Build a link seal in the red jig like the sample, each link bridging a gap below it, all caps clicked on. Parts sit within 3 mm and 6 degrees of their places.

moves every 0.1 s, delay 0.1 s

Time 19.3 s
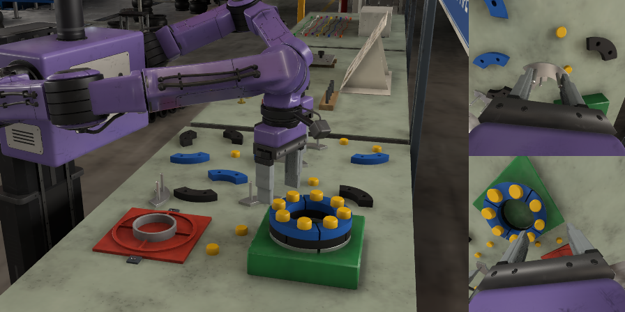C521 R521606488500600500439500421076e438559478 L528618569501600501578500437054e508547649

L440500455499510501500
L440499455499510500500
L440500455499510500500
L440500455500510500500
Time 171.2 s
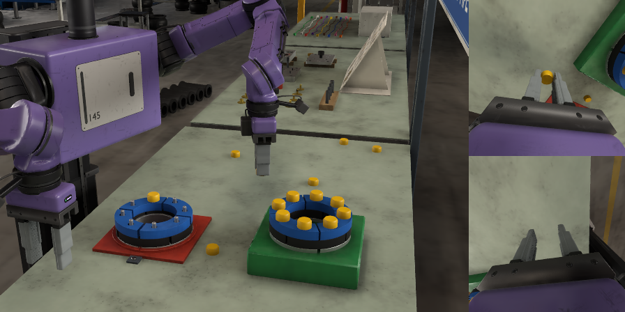C521 R428619450500600500405500532044e347574468 L513621548501600501506500400025e519542629

L434500481499502501500
L433500481
L433500481500502501500
L433500481
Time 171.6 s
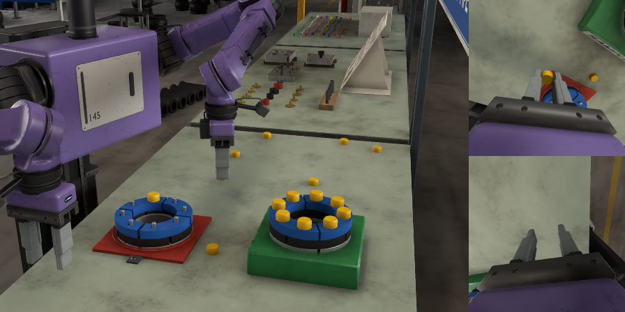C521 R428619451500600500405500532044e347574468 L489621541501600500504500400025e516540616

L434501481500502501500
L434502481
L434503481
L435504482499501500500
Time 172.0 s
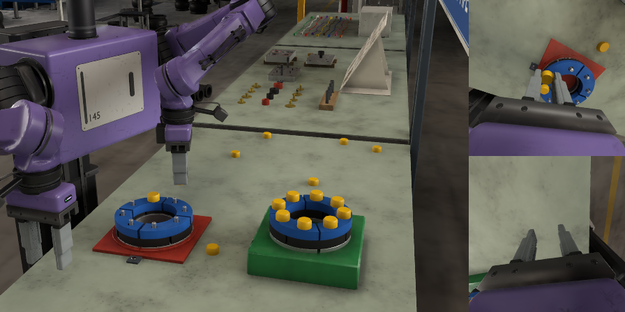C521 R428619450500600500405500532044e347574468 L467621534500600501503501400025e510539601

L440506483
L448508485500502500500
L464510489
L479511494
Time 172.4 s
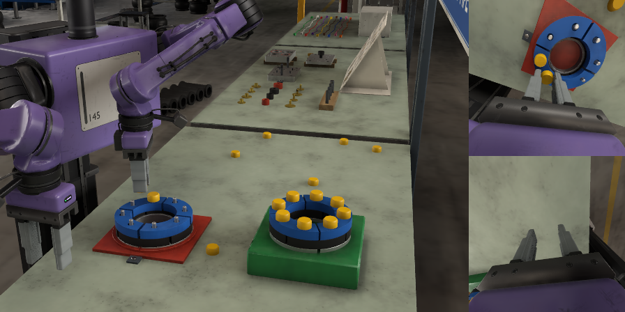C521 R428619450500600500405500532044e347574468 L449623529501600501501501400025e501541588

L492509498
hold
hold
hold
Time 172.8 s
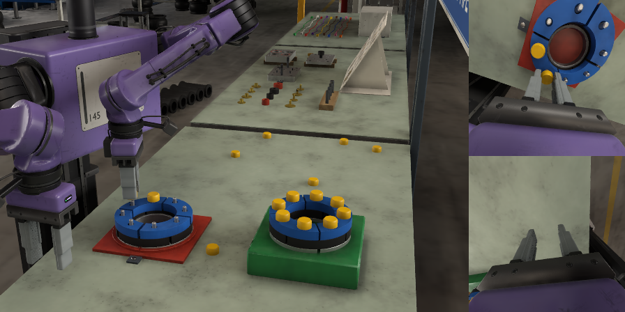C521 R428619451500600500405500532044e347574468 L447626529500600500501500400025e500542586

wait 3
L501502500499500500500
L502504501499500501500
L502506501
L501508501
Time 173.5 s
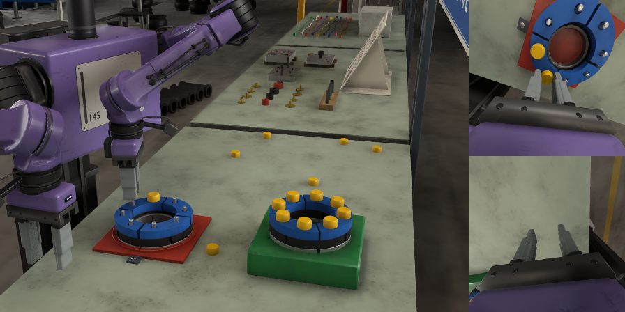C521 R428619450500600500405500532044e347574468 L447626529500600500501500400025e501543587

L500509500
L500510500
L500509500
L500509500
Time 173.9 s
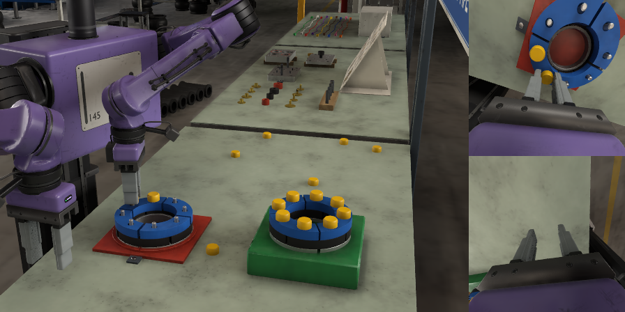C521 R428619450500600500405500532044e347574468 L447629529500600500501500400025e501545586

L500509501
L500511501e498502497
L500512501
hold
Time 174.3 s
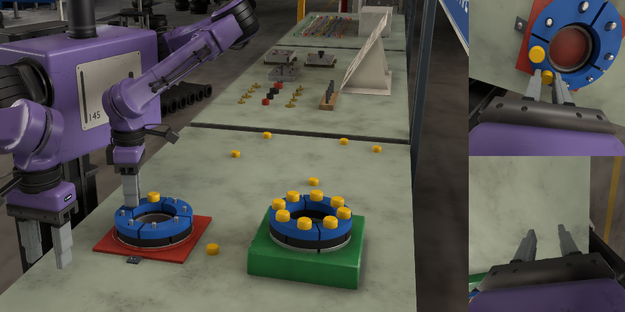C521 R428619451500600500405500532044e347574468 L448630529500600499501499400025e501544586

hold
hold
L500506500
L500503500
L500501500
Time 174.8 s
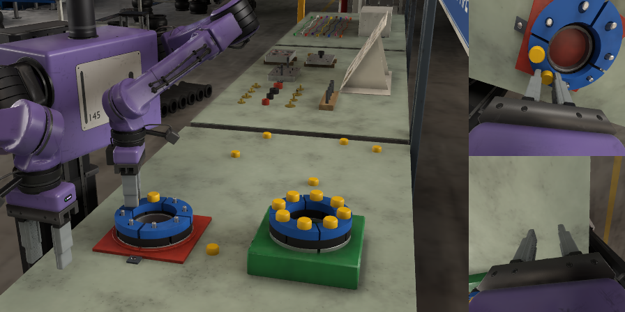C521 R428619451500600500405500532044e347574468 L448630529500600499501499400025e501544586

L500499500500500500510
hold
hold
hold
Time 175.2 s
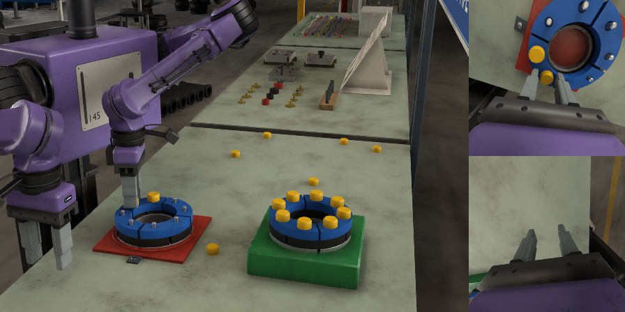C521 R428619450500600500405500532044e347574468 L447630529500600499500499400035e501544586

hold
hold
L500491501501500500500
L502483502
L510478506
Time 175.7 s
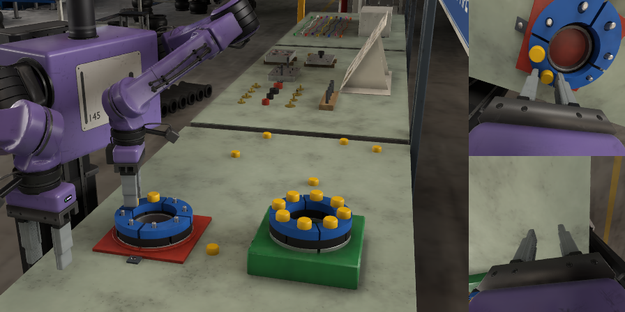C521 R428619450500600500405500532044e347574468 L448628529500600500501500400035e501543587

L521481512500500500511
L537486520
L550491527
L559494532
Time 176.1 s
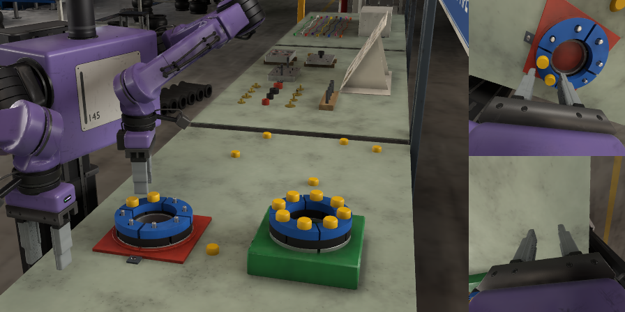C521 R428619450500600500405500532044e347574468 L457622534500600500501500400046e507540596

L562496534
L563498535501500499500
L563499535
L563500535
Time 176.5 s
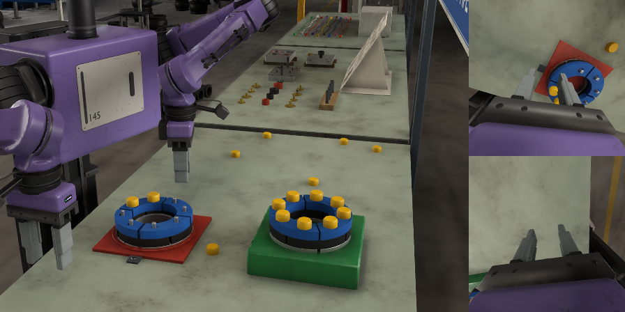C521 R428619451500600500405500532044e347574468 L478621545500600500501500400046e515539615

L564500534
L564500535
L564500535
L564500535
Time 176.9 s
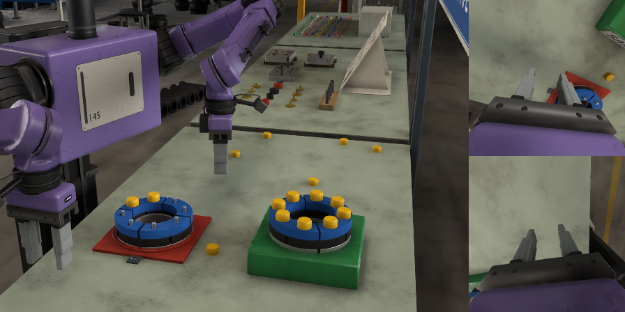C521 R428619451500600500405500532044e347574468 L498621557500600500501500400046e519541634

L564500535
L564501534
L564502535
L564505535
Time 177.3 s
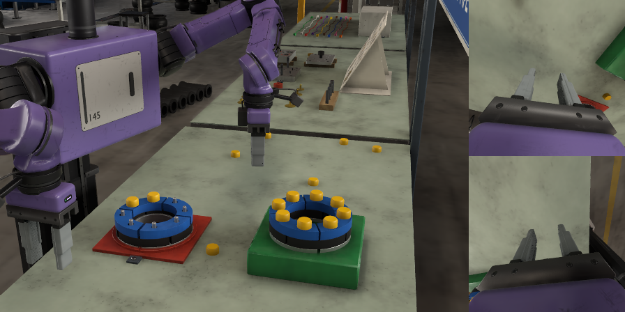C521 R428619451500600500405500532044e347574468 L516621567500600500500500400046e518543646

L564508535
L563514534
L560521532
L551530527
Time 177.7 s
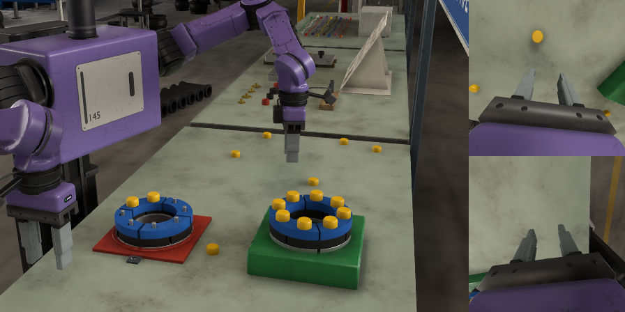C521 R428619451500600500405500532044e347574468 L539625579500600500501500400046e517548657

L539536521
L524533513
L512525507
L505514502
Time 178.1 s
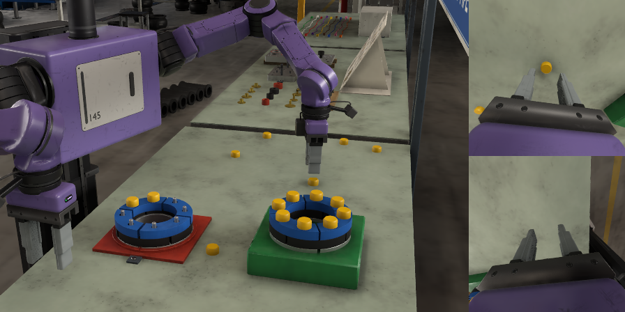C521 R429619451500600500405500532044e347574468 L549635585500600500501500400046e518552658

hold
hold
L500500500
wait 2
L500504500
L499508500
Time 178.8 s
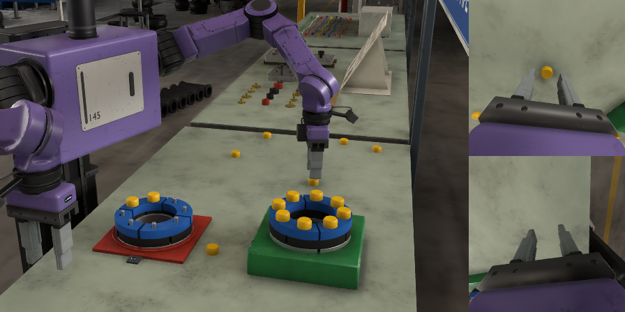C521 R428619451500600500405500532044e347574468 L550637585500600500501500400046e519553657

L499513500
L499514500
L500512500
L500509500
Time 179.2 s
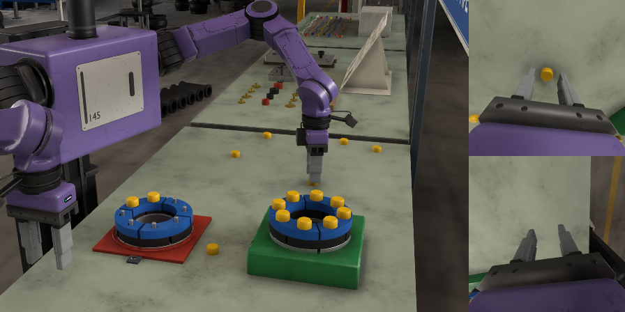C521 R428619451500600500405500532044e347574468 L549641585500600500501500400046e519555656

hold
hold
hold
L500500500499500500460
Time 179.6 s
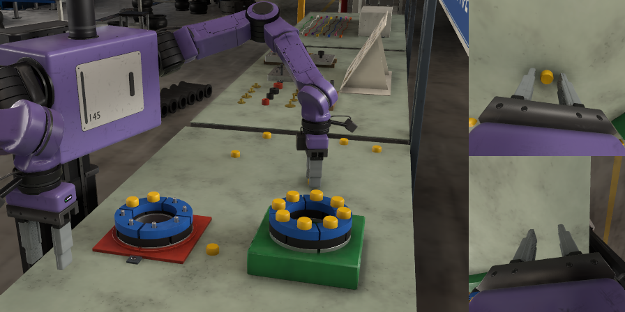C521 R428619451500600500405500532044e347574468 L549643585500600500501500400046e520555656

L500500500499500500460
L500500500500500500463
hold
hold
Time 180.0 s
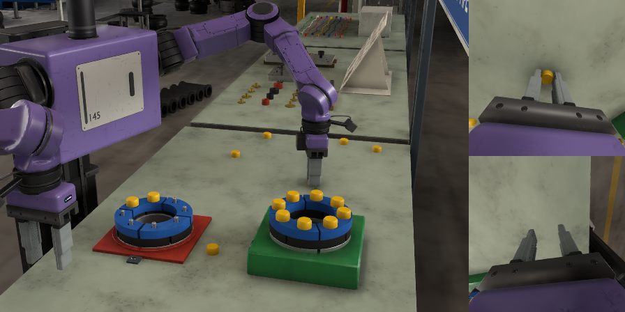C521 R428619451500600500405500532044e347574468 L549643585500600500501500400025e520555657

hold
L500491500
L499481499
L493466496
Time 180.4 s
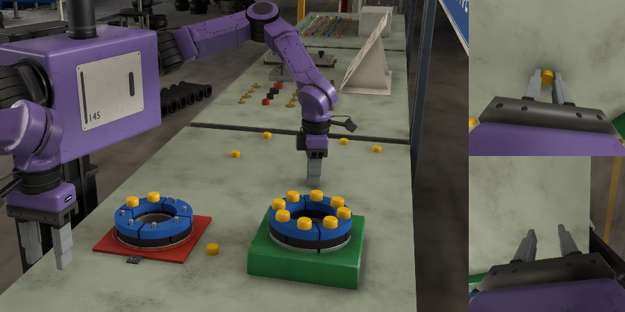C521 R428619450500600500405500532044e347574468 L549643585500600500501500400025e520555656

L484457491
L472455483
L460460475
L451469469500500501500
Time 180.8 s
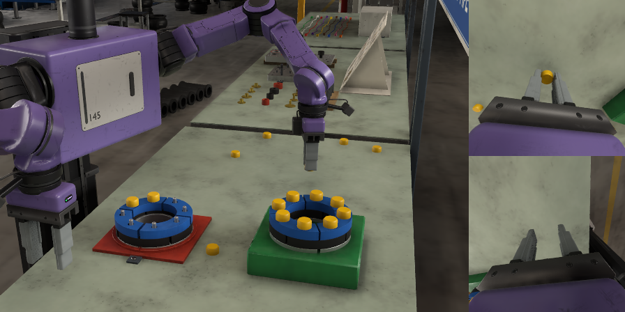C521 R428619451500600500405500532044e347574468 L544629582501600500501500400025e517549657

L446478465
L443486464
L442492464
L441496463
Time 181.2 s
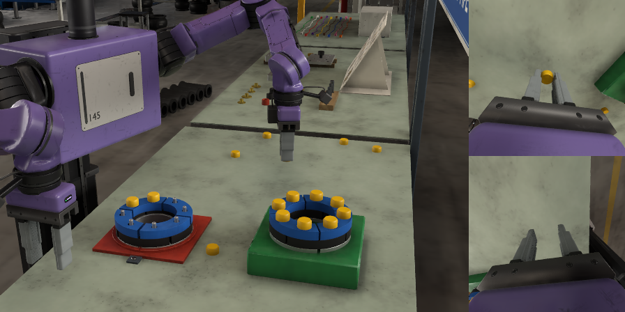C521 R428619451500600500405500532044e347574468 L527621570500600500501500400025e518544649

L441498463
L441499463
L440500463
L441500462
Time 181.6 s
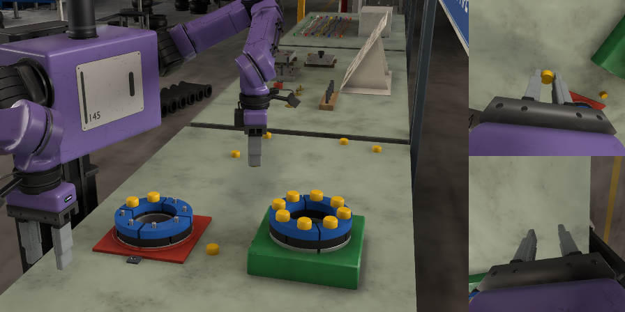C521 R428619450500600500405500532044e347574468 L507620558500600500501500400025e518541635

L441501462
L441501462
L441501462
L441500462
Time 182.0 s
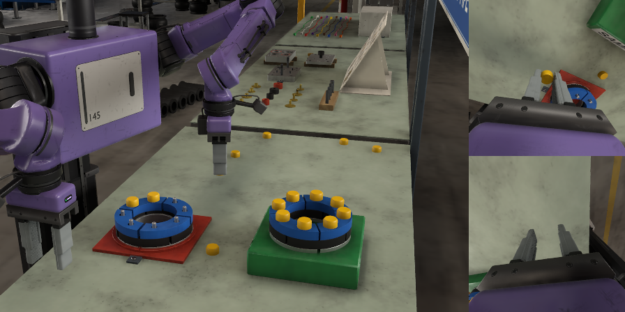C521 R428619450500600500405500532044e347574468 L488621545500600500501500400025e516539617

L440500462
L440501462e474500445
L440502462
L441503462
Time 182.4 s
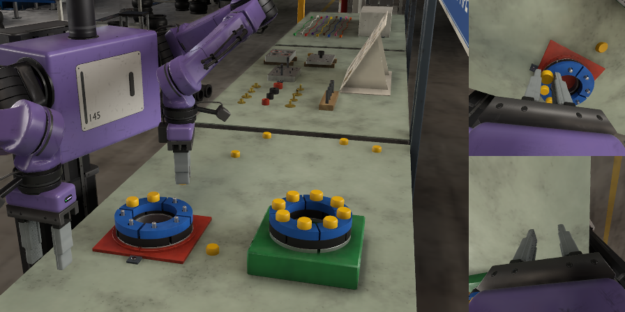C521 R428619450500600500405500532044e347574468 L471621535500600501501501400025e511539603

L442504463
L447507466
L454509471
L469511479
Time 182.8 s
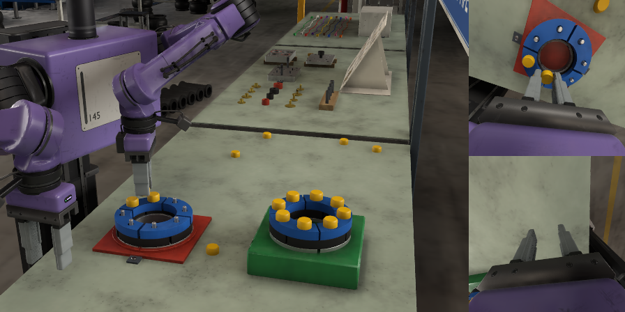C521 R428619450500600500405500532044e347574468 L450622521500600501501501400025e497542583

L483511488
L494508494
hold
hold
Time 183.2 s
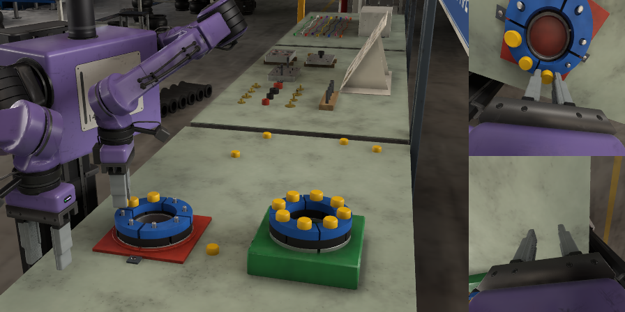C521 R428619450500600500405500532044e347574468 L444625517500600500501500400025e494544579

hold
hold
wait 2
L501502501
L501504501
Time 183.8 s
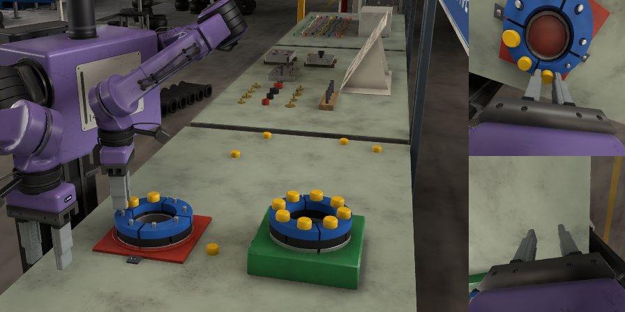C521 R428619450500600500405500532044e347574468 L444626517500600500501500400025e494545579

L501507501
L500509500
L500509500
L500509500
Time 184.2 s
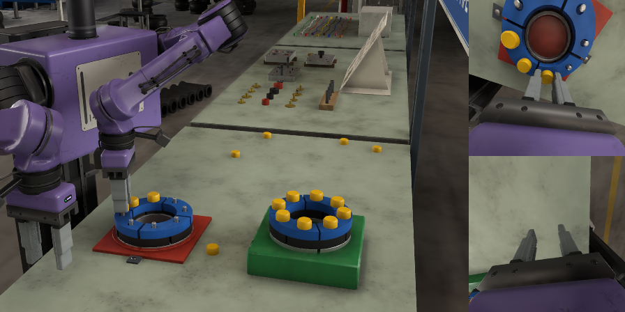C521 R428619450500600500405500532044e347574468 L444628517500600500501500400025e494545579

L500509500
L500510500
L500509500
L500512500
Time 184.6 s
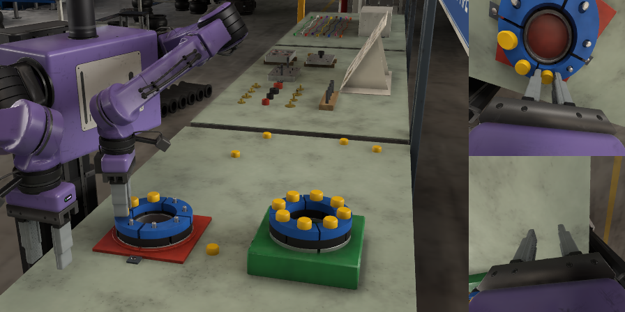C521 R428619451500600500405500532044e347574468 L444630517500600499501499400025e494547579

L500511500501500500500
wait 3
L500507500
L500503500
L500501500
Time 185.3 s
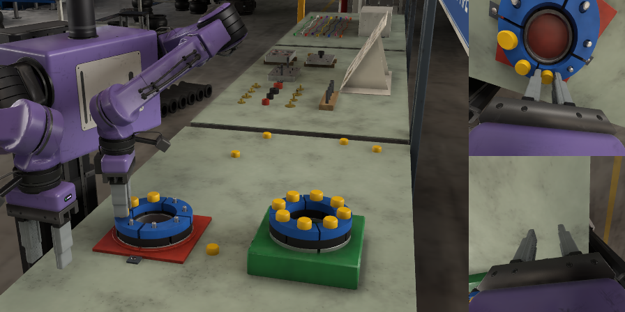C521 R428619451500600500405500532044e347574468 L444630517500600500501500400025e494547578

L500500500500500500510
hold
hold
hold
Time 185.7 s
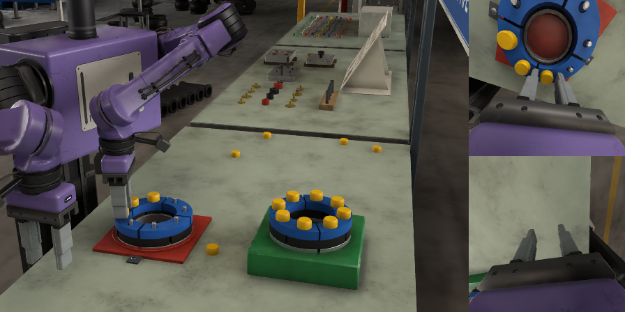C521 R428619450500600500405500532044e347574468 L444630517500600500501500400035e494547578

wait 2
L500490500
L502482500
L509477497500503500500
L520480494501507500511
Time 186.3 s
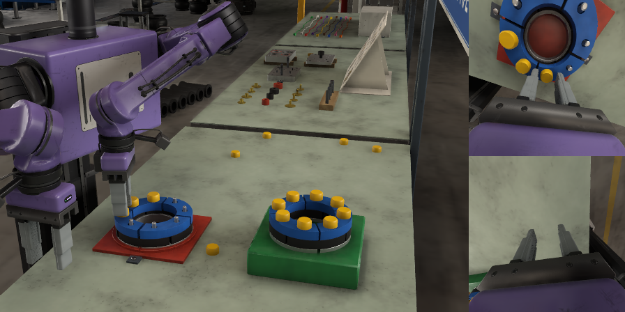C521 R428619450500600500405500532044e347574468 L444628517500600500501500400035e494546579

L536485489501512500500
L549490484500515500500
L558494481500517500500
L562497480500518500500
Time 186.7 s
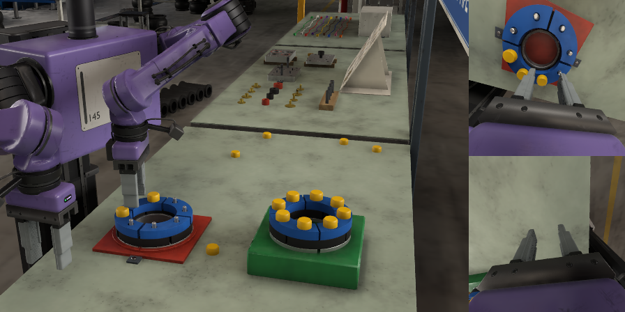C521 R428619450500600500405500532044e347574468 L454622514500600501490501401046e497544582

L563500479500519500500
L562504479500519499500
L561511480499519499500
L556520482499519499500
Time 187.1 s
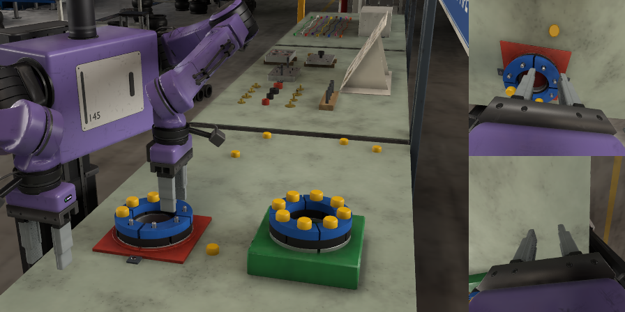C521 R428619451500600500405500532044e347574468 L474622507500600501469501405046e500547584

L542531487500515500500
L525539492500511500500
L510536496
L502528499
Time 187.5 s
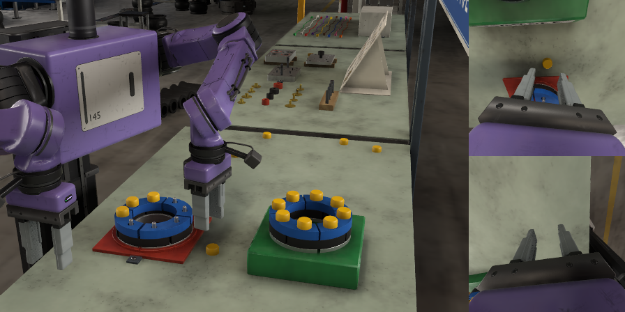C521 R429619450500600500405500532044e347574468 L490632502500600501452501412046e502556582

L500515500
hold
L500502500
hold
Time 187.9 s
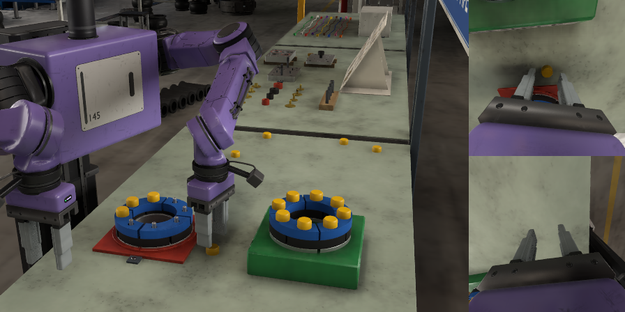C521 R428619450500600500405500532044e347574468 L490637502500600501451501413046e502558581

hold
hold
L500504500
L500508500499500500500e499501499
L500513500
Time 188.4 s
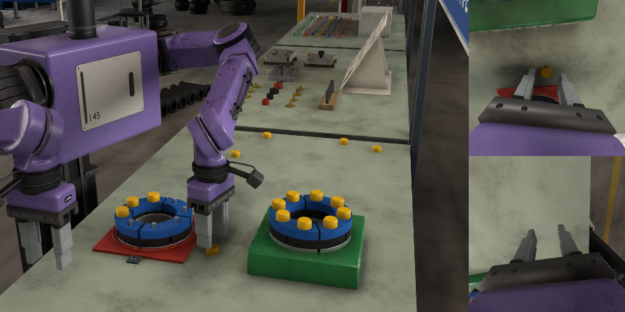C521 R428619451500600500405500532044e347574468 L490638502500600500451500413046e502558581

L500514500
L500512500
L500509500
hold
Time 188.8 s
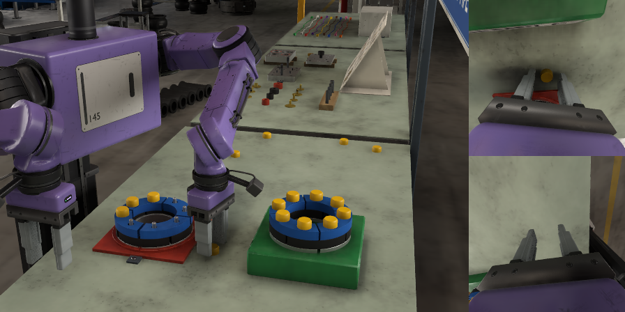C521 R428619450500600500405500532044e347574468 L490642502500600500451500413046e502560581

hold
hold
L500500500500500500460
L500500500500500500460
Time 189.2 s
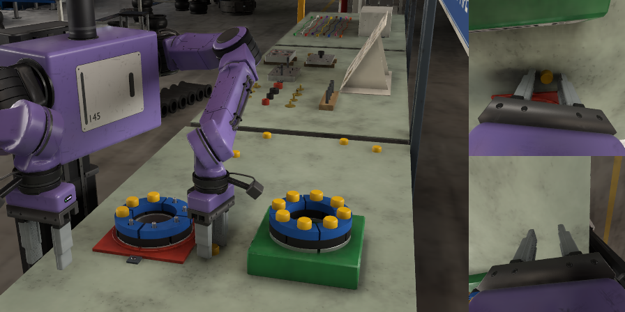C521 R428619450500600500405500532044e347574468 L490643502500600500451500413040e502560581

L500500500500500500460
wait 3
L500496501
L500491501
L501484500
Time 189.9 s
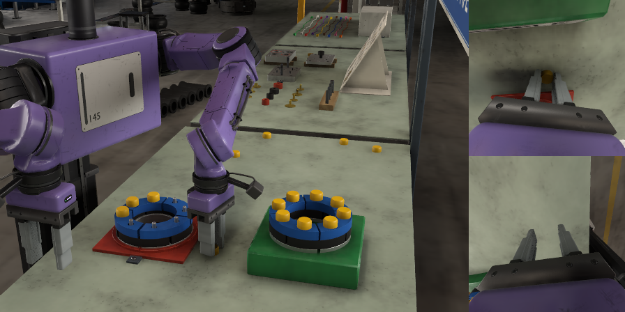C521 R428619450500600500405500532044e347574468 L490643502500600500451500413024e502560581

L500480500
L498474500
L495469501
L484461503
